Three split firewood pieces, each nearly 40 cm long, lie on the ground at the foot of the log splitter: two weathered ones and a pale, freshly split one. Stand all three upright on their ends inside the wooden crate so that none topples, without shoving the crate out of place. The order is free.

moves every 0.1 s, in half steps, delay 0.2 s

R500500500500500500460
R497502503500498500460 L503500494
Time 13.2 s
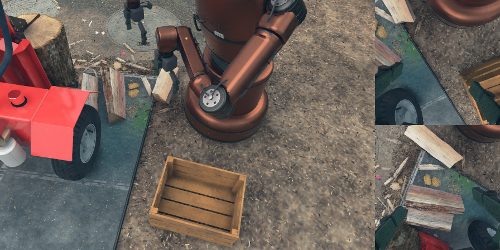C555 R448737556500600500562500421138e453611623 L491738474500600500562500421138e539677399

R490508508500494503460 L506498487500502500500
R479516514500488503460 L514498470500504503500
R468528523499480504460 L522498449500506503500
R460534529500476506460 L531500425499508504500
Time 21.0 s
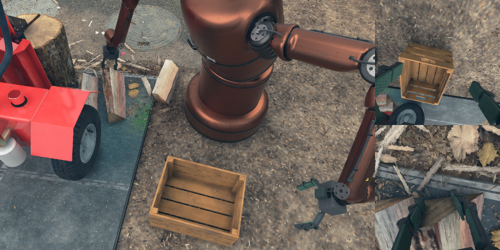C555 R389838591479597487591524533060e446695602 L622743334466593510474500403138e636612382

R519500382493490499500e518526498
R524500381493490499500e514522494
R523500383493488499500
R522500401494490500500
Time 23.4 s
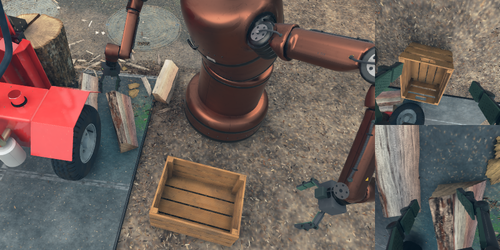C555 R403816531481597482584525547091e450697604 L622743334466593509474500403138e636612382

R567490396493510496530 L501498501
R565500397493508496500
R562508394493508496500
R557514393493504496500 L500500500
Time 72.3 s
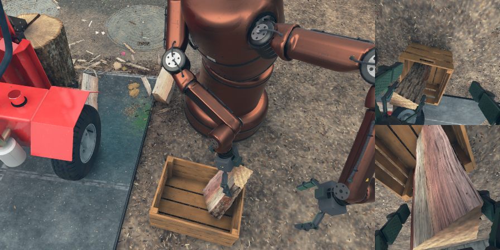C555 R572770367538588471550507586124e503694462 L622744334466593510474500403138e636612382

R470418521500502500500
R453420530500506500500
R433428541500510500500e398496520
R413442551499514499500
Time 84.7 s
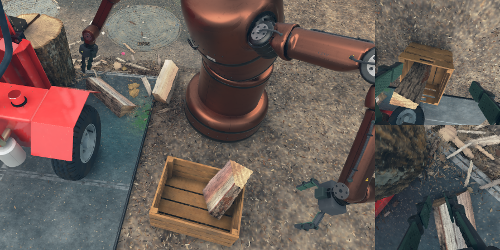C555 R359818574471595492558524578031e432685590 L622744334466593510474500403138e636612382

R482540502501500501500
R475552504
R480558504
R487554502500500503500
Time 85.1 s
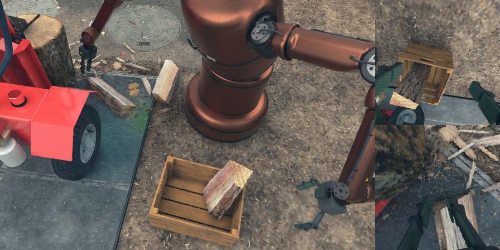C555 R357822574470595493557524578031e433691587 L622743334466593509474500403138e636612382

R496540502
R500528500e525550458
R506520497501502501500
R508520494e512522475
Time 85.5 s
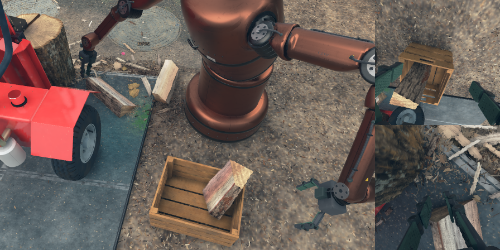C555 R355831574470595492557524578031e440708575 L622743334466593509474500403138e636612382

R506520497e510520477
R508516497e497498494
R509510490e477468519
R523506481e470452535
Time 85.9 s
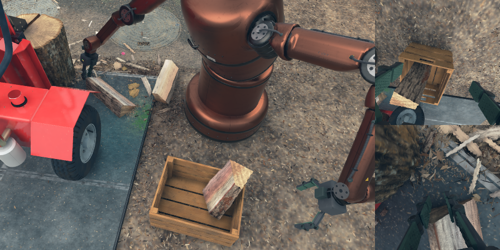C555 R356835573470595493558524578031e442713571 L622743334466593509474500403138e636612382

R530504470499498499500e472452534
R538502464496498496500e479460529
R546502458492496490500
R557506449491494486500
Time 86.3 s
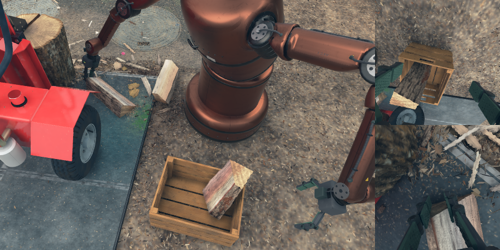C555 R359836571469595493558524578031e438706575 L622743334466593509474500403138e636612382

R563512443488492484500
R564512442488494484497
R567512439488494484500
R576510431489496485500
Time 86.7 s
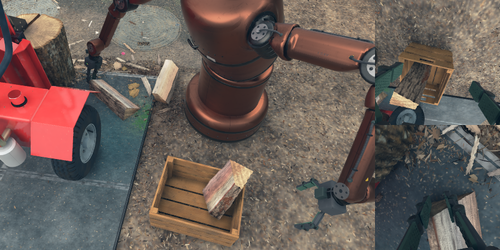C555 R366835565474596489556524579031e435701579 L622744334466593509474500403138e636612382

R578508433
R582506431494500495500
R585504431497500497500
R585504431
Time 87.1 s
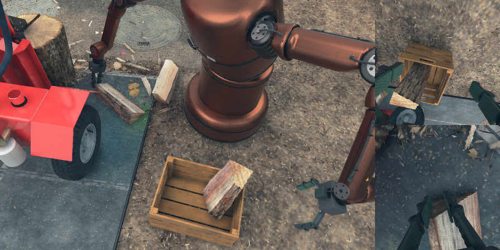C555 R376836556479597486556524580028e433697580 L622744334466593509474500403138e636612382

R589506427
R579504434
R578504436 L501498501
R579504437498498496500
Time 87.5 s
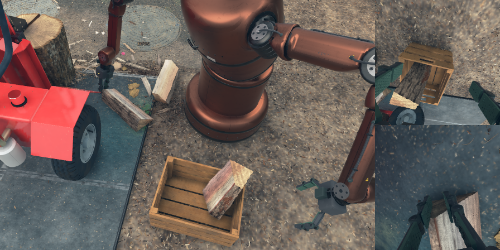C555 R390836545479597485555524580028e430692581 L622744334466593509474500403138e636612382

R579504437
R577504440 L500500500
R574504440497498497500
R566504449
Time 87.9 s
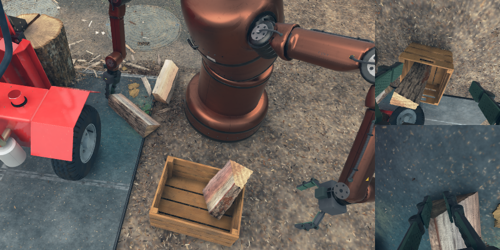C555 R402836535479597485555524580028e428691577 L622743334466593509474500403138e637612382

R549504461499498499522
R530498476500498497500
R520488483
R508468494
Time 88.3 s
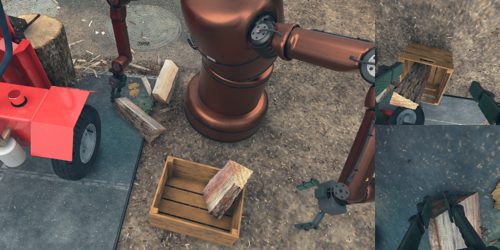C555 R410836528479597485555525580031e428692574 L622744334466593510474500403138e636612382

R497446503497498497536
R500422500500502500500
R518410495504506504540
R554416473512508508540
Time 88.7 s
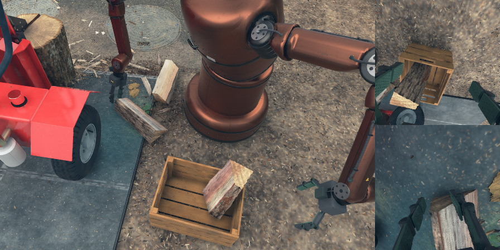C555 R411830527480597484554525580060e426688575 L622743334466593509474500403138e636612382

R585430461516512512540
R601446446518512513540e482508437
R608458441518512513537e489532423
R607470433517510511500
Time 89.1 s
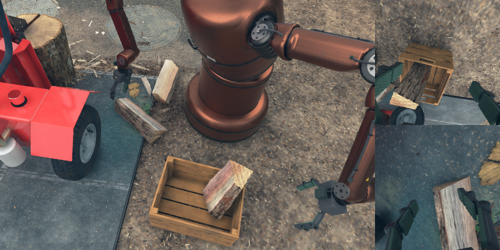C555 R421815522474596491558522579095e421677574 L622744334466593509474500403138e637612382

R610482427515508508524
R608496423512504505500
R607506419507500504510e525574398
R604514419506498503500e533572395
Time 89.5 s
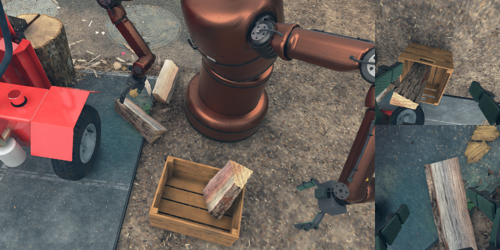C555 R440810510468595502561519577130e420684560 L622743334466593509474500403138e636612382

R602520417504498501503
R601526419506498500500
R600530420506500503500
R600536420507500504500e575572400
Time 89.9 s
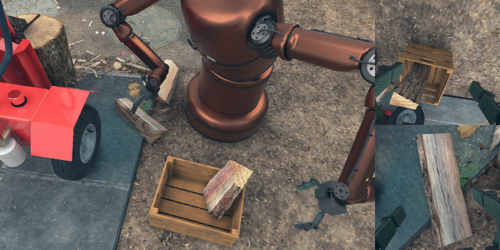C555 R459813496467594505560517578138e425697542 L622744334466593509474500403138e636612382

R597542423506500505500e583568403
R586542430506500505500e585558413
R572538441504502504500e579548431
R555528455504502504500
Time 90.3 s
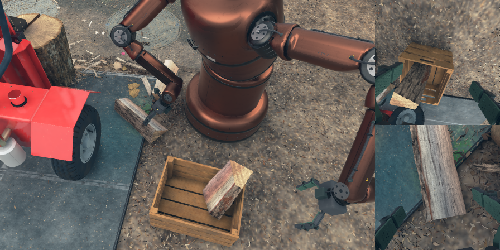C555 R477820481464593510560515579138e438711524 L622744334466593509474500403138e636612382

R538518470
R523510483
hold
hold
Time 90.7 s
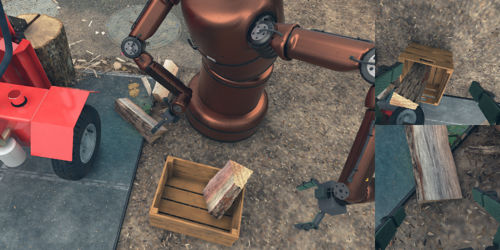C555 R486825474462592513560514579138e451718514 L622744334466593510474500403138e636612382

hold
R499500499
R496506499
R490516499500502500500
R482532499500506500500
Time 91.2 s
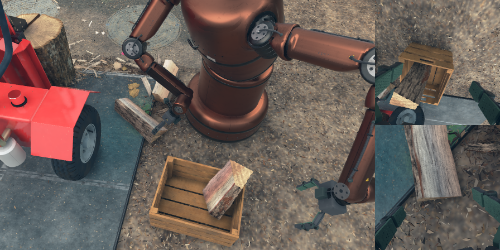C555 R487825473462592512560514579138e452719513 L622744334466593510474500403138e636612382

R474548498500510500500
R470558500500510500500
R473562503500508500500
R479560508
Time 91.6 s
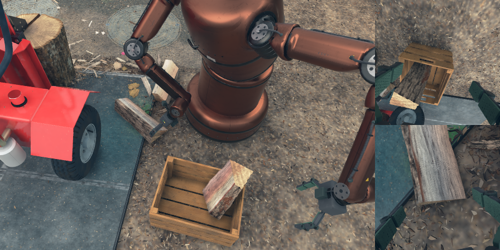C555 R483832473463592514563514576138e454720514 L622744334466593510474500403138e636612382

R485554511499502499500e521516503
R489546512e516512504
R486536512
R485530513
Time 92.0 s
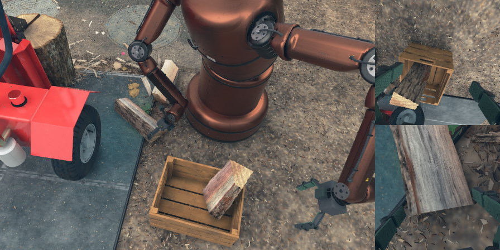C555 R480842474463592516565514574138e458724514 L622744334466593510474500403138e636612382

R485526513
R486524512
R488520510
hold
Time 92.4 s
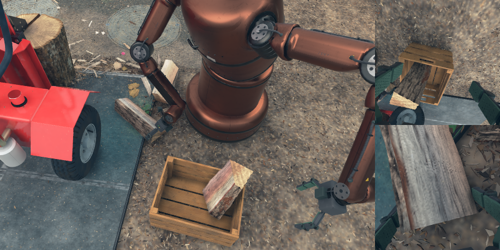C555 R477848477463592515566514574138e460725516 L622744334466593510474500403138e636612382

hold
hold
hold
R502502504500500500460
R502502504501500499460
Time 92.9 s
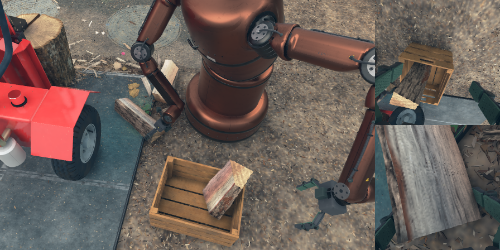C555 R476850477463592514565514574138e461726516 L622744334466593509474500403138e636612382

R502502504501500499460
hold
R502502504
hold
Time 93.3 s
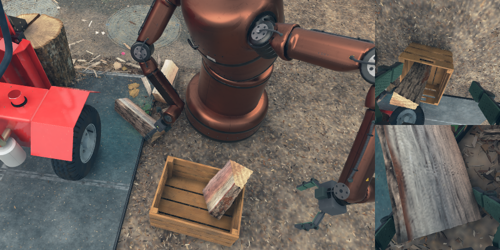C555 R476850477463592514565515575137e461726517 L622744334466593510474500403138e636612382

hold
hold
Re506506505
Re515518525
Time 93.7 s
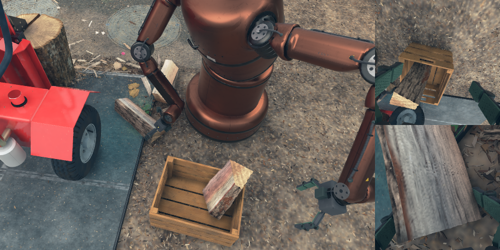C555 R476850477463592513565515574137e461726517 L622744334466593510474500403138e636612382

Re526528543
Re534534552
Re539534552
Re542532549
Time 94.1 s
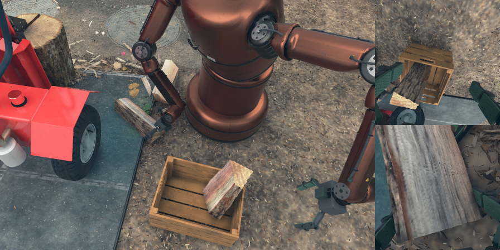C555 R476850477462592513565516574136e463728521 L622744334466593510474500403138e636612382

Re544530543
hold
Re520512513
hold
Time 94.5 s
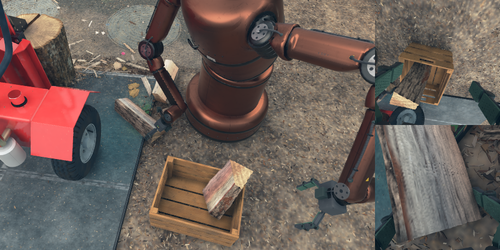C555 R476850477462592513565516574136e469734531 L622744334466593510474500403138e636612382

hold
hold
R500498503
R500492503503502494500
R500484503501502490500
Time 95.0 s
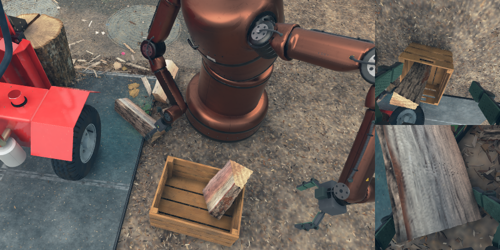C555 R476850477462592513565516574136e472735533 L622744334466593509474500403138e636612382

R499472501501502487500
R496460499497504486500
R494454500495504485500
R493454502494504486500
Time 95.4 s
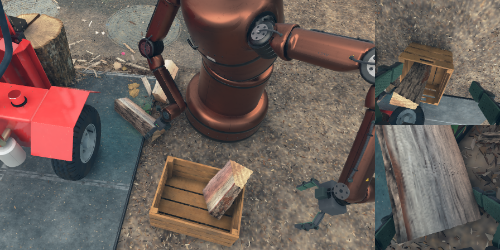C555 R476847478466593513565513575136e469735535 L622744334466593510474500403138e636612382

R493458502492504488500
R493466502495504490500
R494476500497502492500
R496486502
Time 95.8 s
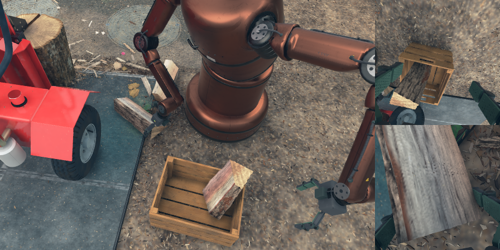C555 R475840478474596508566512574136e462732541 L622744334466593510474500403138e636612382

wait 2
R496494499
hold
R496492499
R494488500500504497500
R494482500498504496500
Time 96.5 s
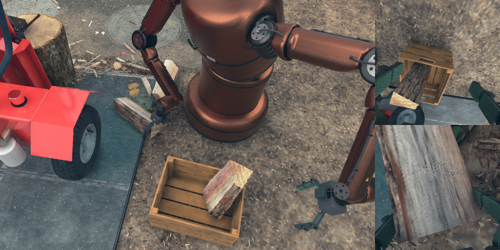C555 R475839478476597507566511574136e460731544 L622744334466593510474500403138e636612382

R492472503497502492500
R489460503494502489500
R485448505491504483500
R482438508491504481500e444460549
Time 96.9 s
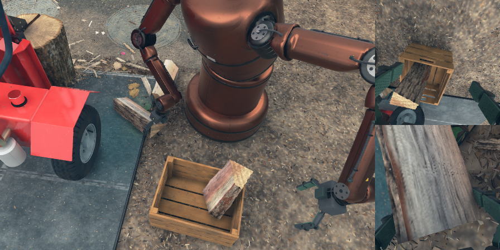C555 R475837478478597506567511574136e458730546 L622744334466593510474500403138e636612382

R478428510488502478500e437450557
R474422514486502477500
R467416516485502472500
R461412522483502471500
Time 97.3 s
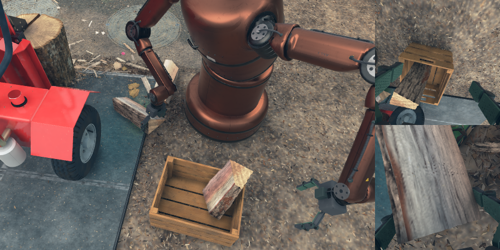C555 R473827479489599499568509573136e450724554 L622744334466593510474500403138e636612382

R454408523484502470500
R450408528482502470500
R445412531483502468500
R442416534482502470500
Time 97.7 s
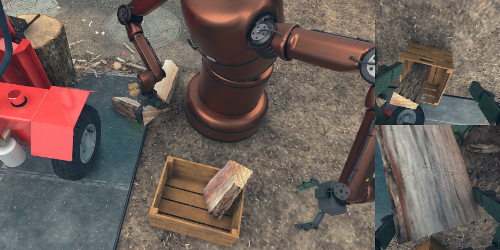C555 R467813482506599488569505572136e439711568 L622744334466593510474500403138e636612382

R438420535483502471500
R434424540483502471500
R430428541484502470500
R426434543486502471500
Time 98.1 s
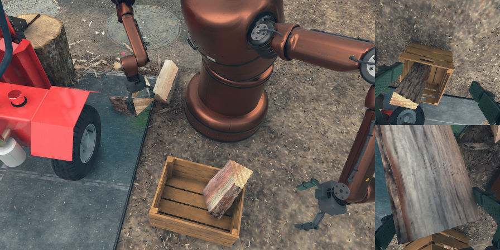C555 R459798488526593475570500571135e430691581 L622744334466593510474500403138e636612382

R421440545488502475500
R420446546490502478500
R419452548494502483500
R421458547497500486500
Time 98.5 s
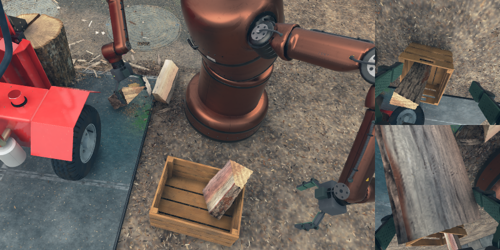C555 R447786495542583464570495571135e425673587 L622744334466593510474500403138e636612382

R430468544499500489500
R438476538502498491500
R448482534503500494500
R452486532503500494500e494492495
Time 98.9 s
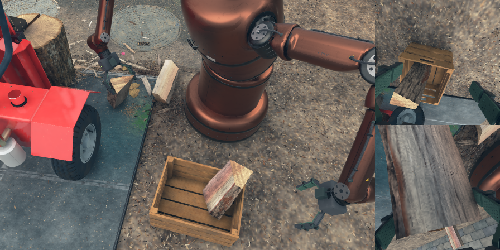C555 R434777503551576460570491571135e426667591 L622744334466593510474500403138e636612382

R453488530501500493500
R453490530501498490500
R455492532501498490500
R456494530502498491500
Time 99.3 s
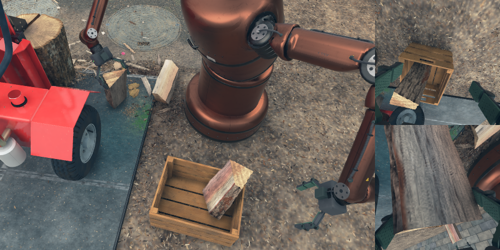C555 R425774509554574459569490572135e425665591 L622744334466593509474500403138e636612382

R456498530502498491500
R459500530502498491500
R460500529502500491500
R466502526501500493500
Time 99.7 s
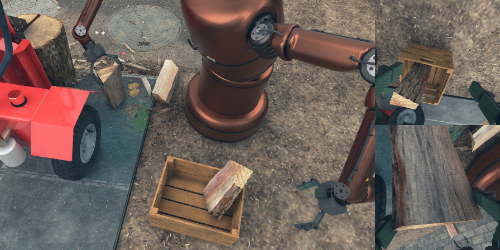C555 R417773514558570459567488573134e425667590 L622744334466593510474500403138e636612382

R474502520503500494500
R484502512
hold
R500502503
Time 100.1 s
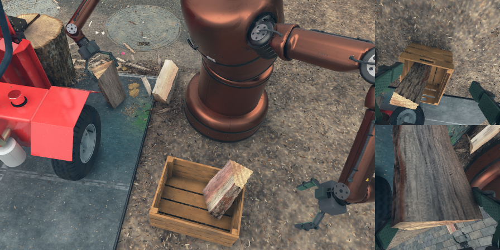C555 R410772519560568458567486573134e425671588 L622744334466593510474500403138e636612382

hold
hold
R503502500503498497510
hold
hold
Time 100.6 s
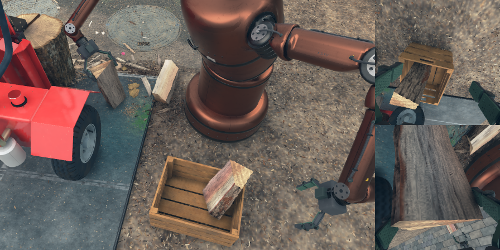C555 R408772520560568458567486573134e425671588 L622744334466593509474500403138e636612382

hold
R499494501
R493488505
R484474512e496482499
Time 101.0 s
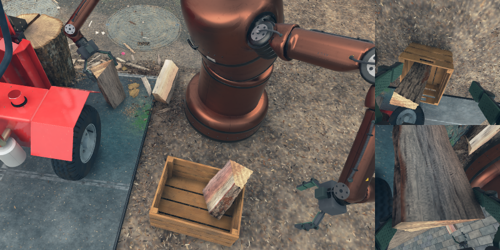C555 R409773520562567459566485574138e425672587 L622743334466593509474500403138e636612382

R474458520499500499500e494476500
R464446521501500501500
R460440517507502504500
R462444500517506508500
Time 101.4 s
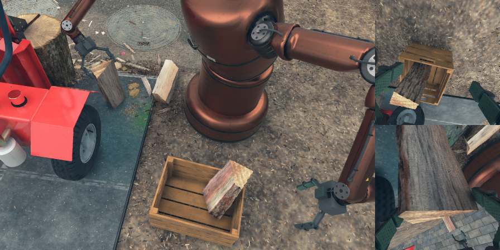C555 R406767522562567459566485574138e424669587 L622743334466593509474500403138e636612382

R467452483526512513500
R474466469533514517500
R481476464536516520500
R484482464536518520500
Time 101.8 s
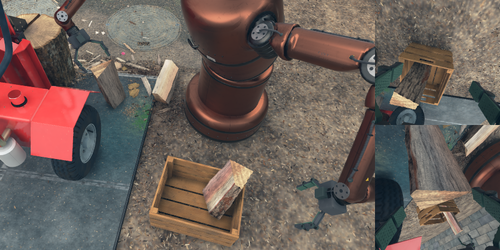C555 R399758521556575464570480568138e423661588 L622743334466593509474500403138e636612382

R487484467535518521500
R489486471535520518500
R490486475535522518500
R491488481533526517496
